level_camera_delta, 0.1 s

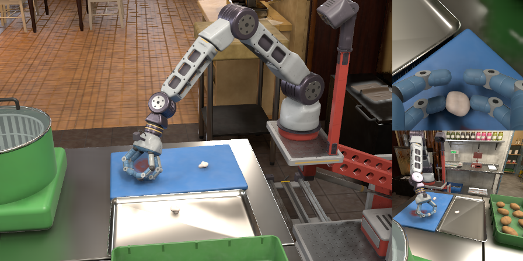R -197 838 1392, -33 79 -52, -85 -1 52, 13, tips 18 -14 131, 18 14 131, -18 23 131, -18 -22 131. Camera 1776, 0 43 90, 100 1 0

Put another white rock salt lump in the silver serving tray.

R500500499500500500502t500494498i500497497m500490497r500509497
